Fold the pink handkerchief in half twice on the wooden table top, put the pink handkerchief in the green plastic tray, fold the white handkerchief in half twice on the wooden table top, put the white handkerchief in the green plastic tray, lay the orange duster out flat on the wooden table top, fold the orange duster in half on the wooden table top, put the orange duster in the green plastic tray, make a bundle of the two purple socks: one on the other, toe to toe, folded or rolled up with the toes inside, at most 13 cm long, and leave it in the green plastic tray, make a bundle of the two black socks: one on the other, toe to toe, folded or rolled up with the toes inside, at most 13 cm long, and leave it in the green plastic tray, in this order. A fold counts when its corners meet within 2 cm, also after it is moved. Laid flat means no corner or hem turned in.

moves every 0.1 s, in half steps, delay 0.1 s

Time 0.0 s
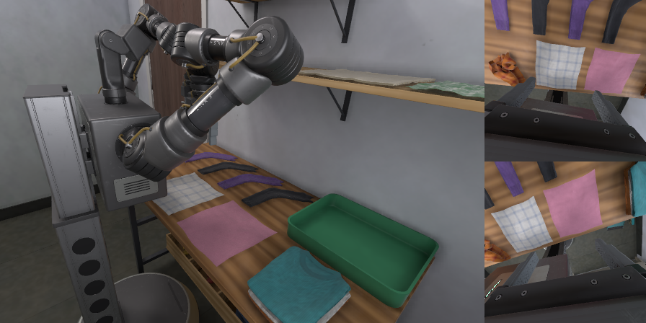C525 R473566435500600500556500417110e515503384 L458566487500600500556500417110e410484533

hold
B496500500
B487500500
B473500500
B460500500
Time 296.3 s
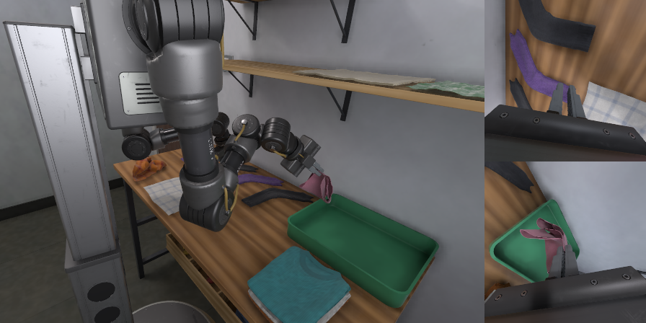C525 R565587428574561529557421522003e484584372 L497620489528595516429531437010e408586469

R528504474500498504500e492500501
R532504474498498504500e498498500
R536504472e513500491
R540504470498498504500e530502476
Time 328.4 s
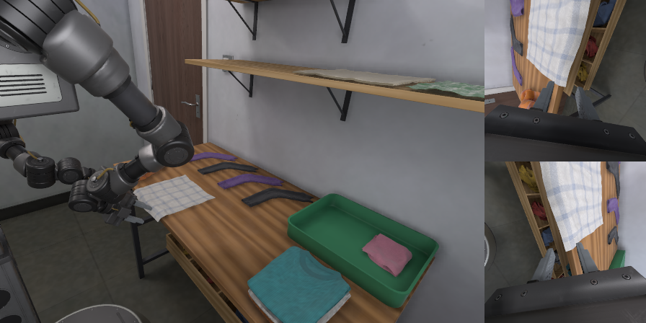C525 R422641435558563552547422542042e455564412 L389642473558563551452577458042e293581458

R511516509 L513516513
hold
R502500500
hold
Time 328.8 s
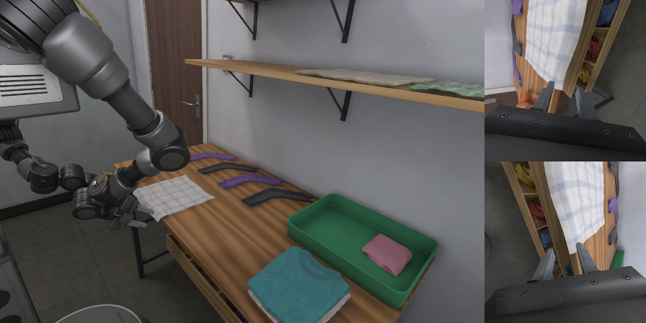C525 R424645437559561552546421541042e454566410 L390646475559561552454579459042e295582458

hold
hold
R506506506 L506504504
R511508511 L511508509
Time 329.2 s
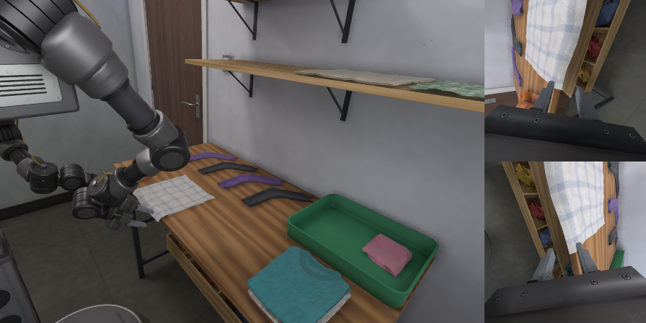C525 R424645437559561552546421541042e454565410 L390645475559562552454579459042e295582458

R517508515 L519508515
R523504519 L523506519
R527504522e516494497 L527504524
R527502522e516492497 L527502524
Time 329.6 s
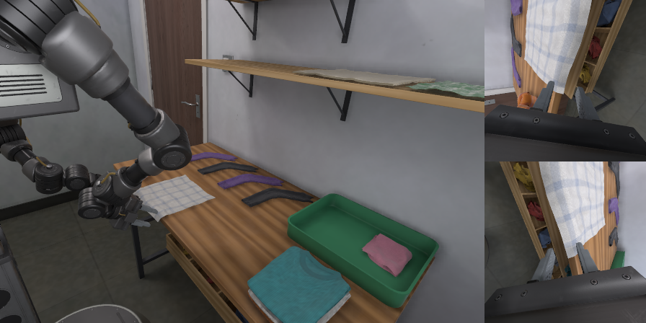C525 R427646439559561552546421541042e455565411 L393647477559561552454579459042e297583460

R523500519 L523500521
R517498517 L515498515
R511500509 L510498507
R504500502 L504498502
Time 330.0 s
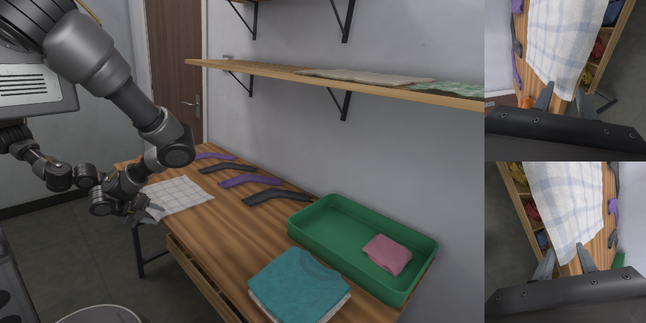C525 R432647444559561552546421541042e459563411 L398647482559562552454579459042e301583462

hold
hold
hold
R498494498 L498494500
R496488498 L498488498
